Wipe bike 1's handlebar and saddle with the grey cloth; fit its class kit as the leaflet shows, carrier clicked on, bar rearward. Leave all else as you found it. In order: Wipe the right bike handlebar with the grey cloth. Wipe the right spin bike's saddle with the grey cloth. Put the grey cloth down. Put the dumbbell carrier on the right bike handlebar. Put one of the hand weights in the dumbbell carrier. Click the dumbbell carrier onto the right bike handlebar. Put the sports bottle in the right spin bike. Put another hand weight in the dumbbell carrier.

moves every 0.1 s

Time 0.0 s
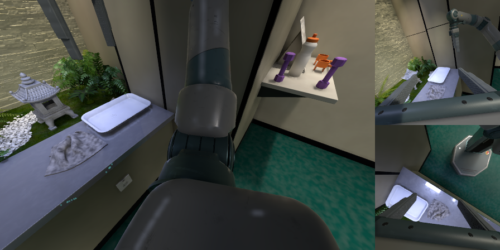C542 R440526358500600500482500402128e518488376 L385507256507525597599509490128e384566155 E421542

R501499499 L501499499
E508500
E528502
E558504
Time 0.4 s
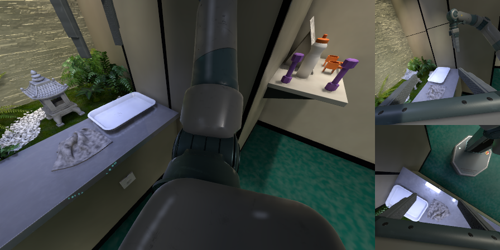C543 R448526362500600500475500403128e527488375 L387507264514525596598509484128e379566163 E425542

E590506
E618507
E639508
E651509
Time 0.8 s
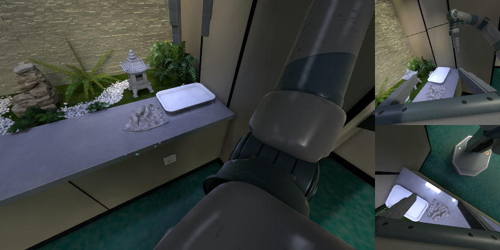C545 R520525373500600500431500428128e594487345 L418506318559525577577509437128e361566233 E454544

L500499498 E654509
E646509
E628508
E602506
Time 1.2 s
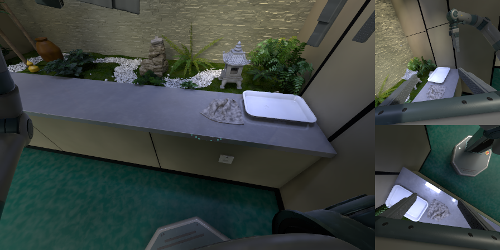C547 R599525338500600500402500482128e643487272 L484506353593525528527509404128e389565317 E490546

E569504
hold
hold
hold
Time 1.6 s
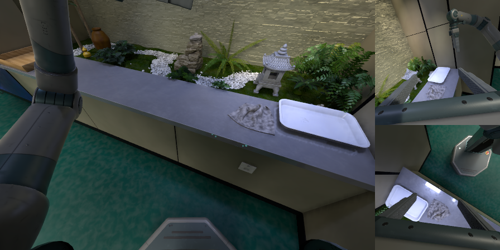C547 R616524320500600500400500499128e648487247 L505505355596525511509509401128e405565336 E500547

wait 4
R499498499
R499496499e499496502 L499496499e500498500
R499491499e499492502 L499492499e500494500
R499487499e499487502 L499487499e500489500
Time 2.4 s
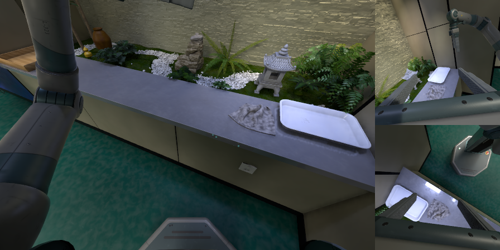C547 R616524320500600500400500500128e648486246 L506505355596525511509509401128e406565336 E500547

R499482498e500482502 L499482498e500484500
R499477498e500477502 L499477498e501480500
R499473499e499473502 L499473498e501475500
R499469499e498471502 L499469499e501472501
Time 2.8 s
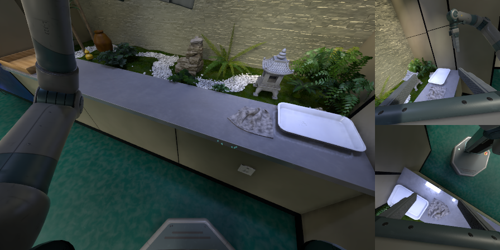C547 R616524320500600500400500500128e648487246 L506505355596525511509509401128e406565336 E500547

R498466499e497470502 L499467499e501469501
R498467499e497470502 L499467499e501470501
R499469499e498471502 L499470499e501472500
R499472499e499472502 L499472499e500474500
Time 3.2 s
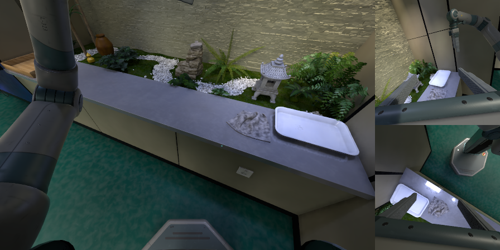C547 R616523320500600500400500500128e647484246 L506504355596525511509509401128e406562337 E500547

R499472499e499473502 L499472499e500475500
R499473498e500474502 L498473499e500476500
R499472498e499473502 L498473498e500475500
R499473498e500473502 L499474498e500476500
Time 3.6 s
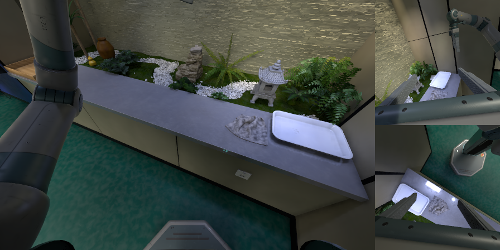C547 R616522320500600500400500500128e647486246 L506503355596525511509509401128e406563337 E500547

R499472499e499472502 L499472498e500474500
R499473499e499473502 L499473499e500475500
R499473499e499473502 L499473499e500475500
R498473499e500474502 L499474499e500476500
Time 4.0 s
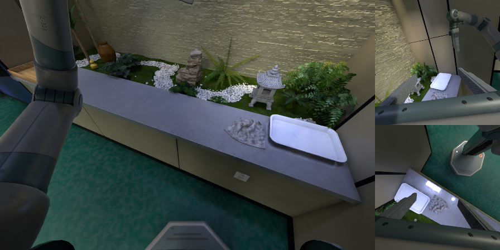C547 R616523320500600500400500500128e647485246 L506504355596525511509509401128e406562337 E500547

R498473499e500473502 L499473499e501476500
R499472498e500472502 L498472499e501475500
R499471498e499471502 L498471499e501473500
R499471498e499472502 L499471498e500473500
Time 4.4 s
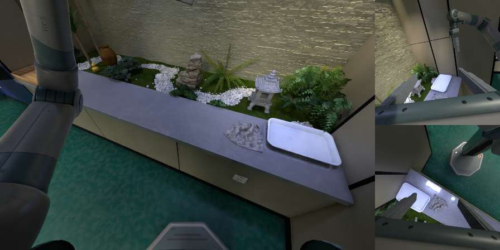C547 R616523320500600500400500500128e647485246 L506504355596525511509509401128e406562336 E500547

R499473499e499473502 L499473498e500475500
R499472499e499473503 L499472498e500474500
R499473499e499473502 L499473499e500475500
R498472499e499473502 L499473499e500475500
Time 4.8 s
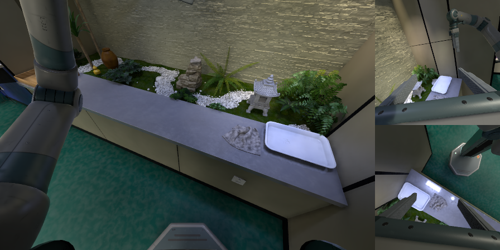C547 R616523320500600500400500500128e647485246 L506504355596525511509509401128e406562336 E500547

R498474499e500474502 L498474499e500477500
R498472498e499473502 L498473498e501475500
R499473498e499473502 L498473498e501475500
R499473498e499473502 L499473498e501475500
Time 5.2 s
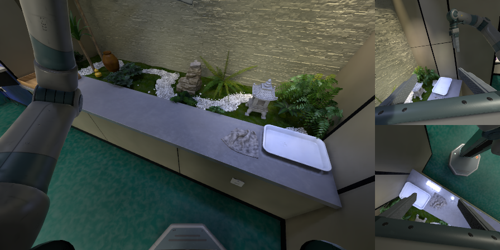C547 R616523320500600500400500500128e647485246 L506504355596525511509509401128e406562336 E500547

R499473499e500473502 L499473499e500475500
R499472499e499472503 L499472499e500474500
R499472499e499472503 L499472499e500474500
R499473499e499473502 L499473499e500475500
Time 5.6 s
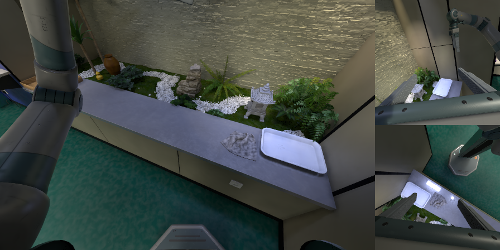C547 R616523320500600500400500500128e647486246 L506504355596525511509509401128e406563336 E500547

R498474498e500474502 L498474498e500476500
R498476498e501475502 L498477498e500479499
R499480498e502477502 L498481498e500482499
R499485499e501483502 L499485499e500487499
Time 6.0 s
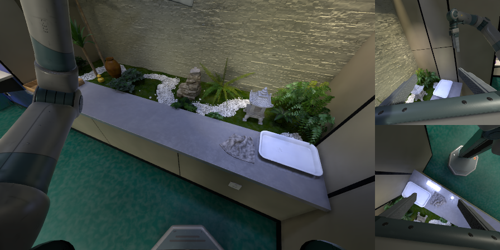C547 R616524319500600500400500500128e648486246 L506505355596525511509509401128e406564336 E500547

R499490499e500489502 L499490499
hold
hold
hold
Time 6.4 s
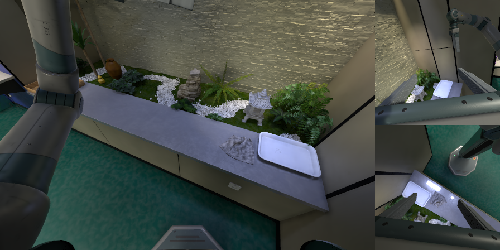C547 R616525319500600500400500500128e648487246 L506506355596525511509509401128e405565336 E500547

hold
B501502504
B505509518
B510519535
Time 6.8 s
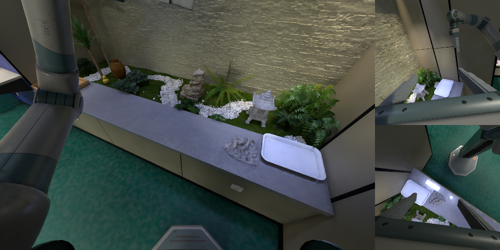C547 R616525320499600500400499500128e647487245 L505505355596525511509510401128e406565338 E500547

B513526547
B513527550
B511523542
B507513525
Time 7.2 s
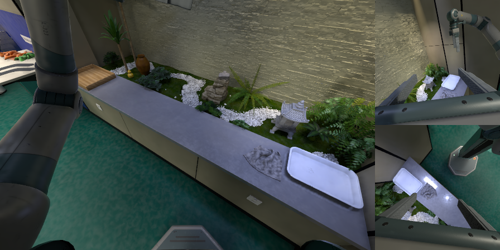C548 R616524319501600499400501500128e652486243 L505506355597524511509509401128e410565334 E500547

hold
hold
hold
hold
